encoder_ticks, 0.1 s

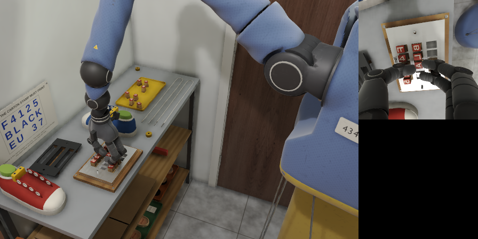R joints -6 126 -46 123 -32 6 18, 344 -735 869, -3 -4 -100, -8 100 -4, 9, tips 0 -17 159, 15 16 161, -15 13 159. Torso joints 688. Base. Camera 855 -40 1670, -64 -47 -60, -60 80 2
1980,3477,1520,3445,1685,2113,2256,9,0,-17,159,15,16,161,-15,13,159,688,0,0,2048

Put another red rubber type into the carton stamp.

1988,3476,1511,3444,1696,2118,2251,0,0,-14,158,15,12,159,-15,13,159,688,0,0,2048
